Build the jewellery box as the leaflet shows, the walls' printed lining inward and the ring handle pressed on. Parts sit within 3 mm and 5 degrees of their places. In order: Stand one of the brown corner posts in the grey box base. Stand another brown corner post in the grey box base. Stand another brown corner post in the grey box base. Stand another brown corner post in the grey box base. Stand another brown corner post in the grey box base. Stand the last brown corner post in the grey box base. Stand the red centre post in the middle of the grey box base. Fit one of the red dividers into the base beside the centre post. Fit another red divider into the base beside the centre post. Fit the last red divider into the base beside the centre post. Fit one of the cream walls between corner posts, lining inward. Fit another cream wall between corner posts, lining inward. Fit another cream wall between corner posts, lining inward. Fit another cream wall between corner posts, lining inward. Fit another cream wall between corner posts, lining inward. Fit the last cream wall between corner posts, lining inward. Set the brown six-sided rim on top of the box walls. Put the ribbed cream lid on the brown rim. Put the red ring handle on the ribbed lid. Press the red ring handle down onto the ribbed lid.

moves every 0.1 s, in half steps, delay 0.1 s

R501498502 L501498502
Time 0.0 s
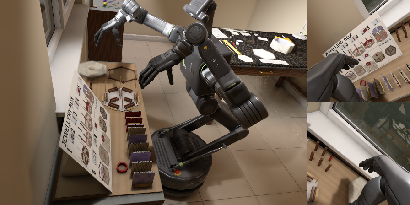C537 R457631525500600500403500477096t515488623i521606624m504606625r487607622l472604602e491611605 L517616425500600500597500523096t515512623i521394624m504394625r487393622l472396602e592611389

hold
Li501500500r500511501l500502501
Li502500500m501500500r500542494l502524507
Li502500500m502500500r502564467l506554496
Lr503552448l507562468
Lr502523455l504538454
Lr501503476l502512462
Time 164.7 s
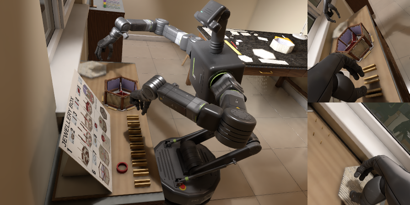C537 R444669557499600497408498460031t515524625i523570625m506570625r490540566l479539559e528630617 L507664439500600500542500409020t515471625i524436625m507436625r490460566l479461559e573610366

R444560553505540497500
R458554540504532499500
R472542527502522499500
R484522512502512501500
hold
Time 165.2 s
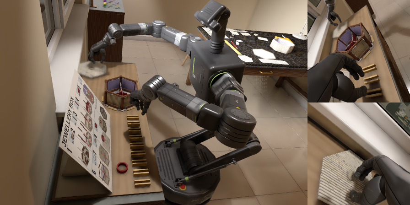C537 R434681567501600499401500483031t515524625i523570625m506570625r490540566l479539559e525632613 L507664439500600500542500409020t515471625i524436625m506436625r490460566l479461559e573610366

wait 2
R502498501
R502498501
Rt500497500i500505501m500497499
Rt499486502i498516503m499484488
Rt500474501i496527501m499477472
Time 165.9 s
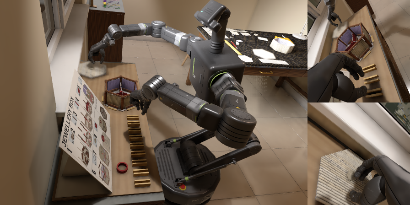C537 R434681567500600500401500483032t515524625i523571625m506570625r490540566l479539559e525632613 L507664439500600500542500409020t515471625i524436625m506436625r490460566l479461559e573610366

Rt500469498i494529497m500478456
Rt501477497i494520496m501488466
Rt500487497
Rm501499494
Rm500501495
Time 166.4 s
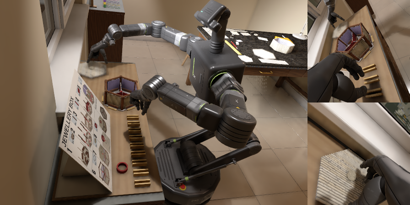C537 R434681567500600500401500483070t515489623i516605624m506543579r490540566l479539559e525632613 L507664439500600500542500409020t515471625i524436625m506436625r490460566l479461559e573610366

hold
hold
hold
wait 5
R495506496t500508502i499497501
R487514494t500513501i499492501
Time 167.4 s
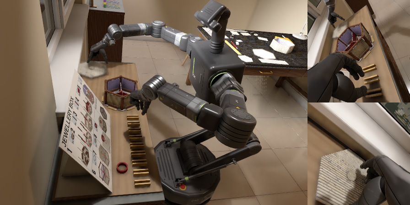C537 R434681567500600500401500483071t515488623i516604624m506544574r490540566l479539559e525632613 L507664439500600500542500409020t515471625i524436625m507436625r490460566l479461559e573610366

R479520492t500515500i499488501
R477520494t500512496i500489498
R477522492t500510490i500490492
R479524492t501512484i501489485
R483526493t501509486i501489484
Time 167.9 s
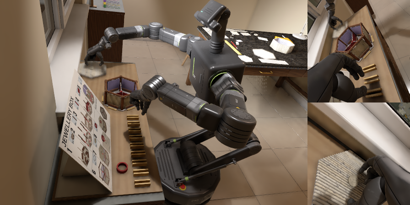C537 R429687565500600500401500483041t515509618i515586621m506544574r490540566l479539559e521634610 L507664439500600500542500409020t515471625i524436625m506436625r490460566l479461559e573610366

R486526496t500505492i501492490
R494528498t500504497
R498526499t499501500i500501500
R500516500t500505499i500496499m500500498r500500499l500500499
Rt500501499i500498499m501500500r500500501l500499500
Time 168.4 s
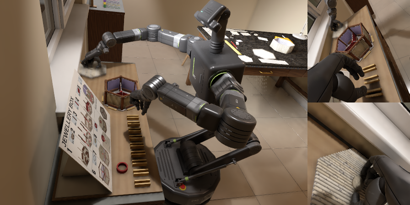C537 R426694564500600500401500483028t516517607i516577608m506544574r490540566l479539559e519637607 L507664439500600500542500409020t515471625i524436625m507436625r490460566l479461559e573610366

Ri500499500m500500501
Rt500499500r500500501l500500501
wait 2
Ri500502501
Rt501505500i501496501
hold
R502500501i501495500
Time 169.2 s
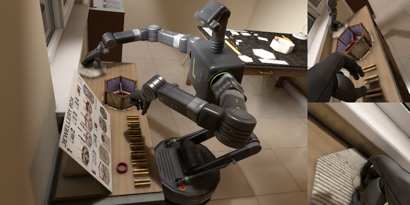C537 R426694564500600500401500483023t516521607i517573608m506544575r490540566l479539560e518638607 L507664439500600500542500409020t515471625i524436625m507436625r490460566l479461559e573610366

Ri500495500
Ri500495500
Rt500502500i500495500
Rt500503500i500501500
hold
Rt500501499i500497499m500500499r500500499l500500499
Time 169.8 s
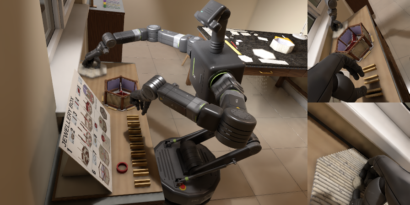C537 R426694564500600500401500483016t517525607i517568607m506544575r490540566l479539560e518638607 L507664439500600500542500409020t515471625i524436625m506436625r490460566l479461559e573610366

Rt500502499i501494499m500500497r500500497l500500497
hold
Rt500503499m500500497r500500497
Rm500500497r500500497l501501498
Rm500500497r500500497l501501498
Rm500500497r500500497l501501498
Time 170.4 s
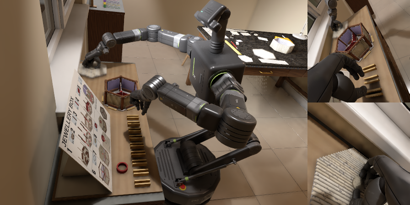C537 R426694564500600500401500483016t517525607i518567608m506544571r490540563l479539557e518638607 L507664439500600500542500409020t515471625i524436625m507436625r490460566l479461559e573610366

R502496501m500500497l500500498
R502488501
R507476498m500500498r499501498l500501499
R521462493
R541454488t500504498m500501498l500501498
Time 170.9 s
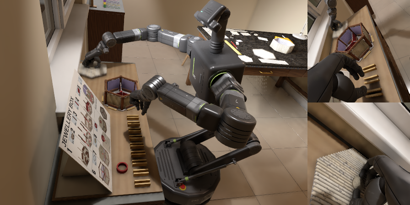C537 R426692564500600500401500483016t517525607i518567608m506544566r490540559l479540554e519637607 L507664439500600500542500409020t515471625i524436625m507436625r490460566l479461559e573610366

R565442476m500501498r500501498
R578434465
R577434445
R572438426i501494497m500500499r500501499l500500499
R566444412e485478488
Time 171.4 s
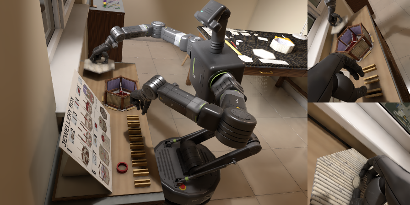C537 R442678555499600500401499484016t517525607i518567608m506545564r490542557l478541552e525632613 L508664440500600500542500409020t515471625i524436625m506436625r490460566l479461559e573610366

R561448407e477476479
R561460405
R564470402
R566484402
R567492400
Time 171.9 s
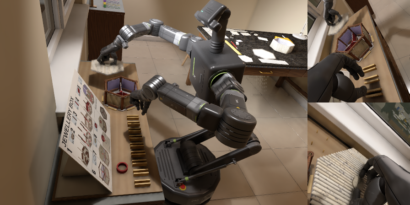C537 R456669534500600500401500484016t517525607i518567608m506545563r490543556l478541551e519629608 L507664439500600500542500409020t515471625i524436625m506436625r490460566l479461559e573610366

R565498400e453492437
R565500400e451490429
R564500402e453492423
R563502407e457496422
R551500427
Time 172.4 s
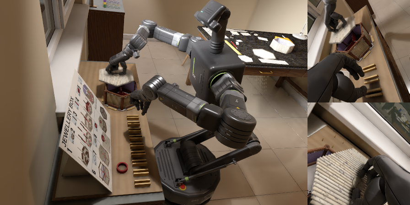C537 R472668509500600500401500484016t517525607i518567608m506545563r490543556l478541551e507627592 L507664439500600500542500409020t515471625i524436625m507436625r490460566l479461559e573610366

R537500448
R520498474
hold
hold
hold
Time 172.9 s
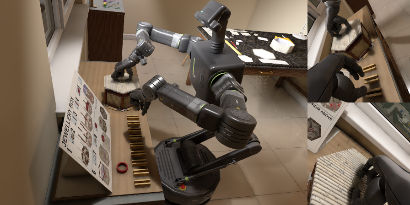C537 R479668498500600500401500484016t517525607i518567608m506545563r490543556l478541551e502627581 L507664439500600500542500409020t515471625i524436625m507436625r490460566l479461559e573610366

R502500501
R502502499
R502506499499500502500
R502510501
R501512502
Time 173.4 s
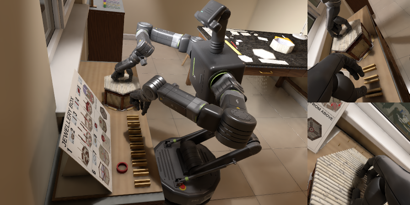C537 R479669497500600500401500483016t517525607i518567608m506545563r490543556l478541551e502627581 L507664439500600500542500409020t515471625i524436625m506436625r490460566l479461559e573610366

R501510502
R501510502
R502506501
hold
hold
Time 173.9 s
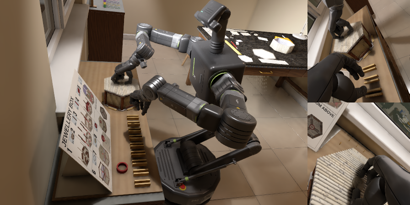C537 R479672497499600500401499483016t517525607i518567608m506545563r490543556l478541551e502629581 L507664439500600500542500409020t515471625i524436625m507436625r490460566l479461559e573610366

R501498502
hold
L501498498t500503500i500496500m500497500
L498504485t500509500i500491500m500491500
Rt500502499i500496499 L493510465500498500500t500514500i500486500m500486500
Rt500501500i500499500 L486518438500496500500t500515500i500485500m500485500
R502490501t500499500i500501500 L481524418500496500500
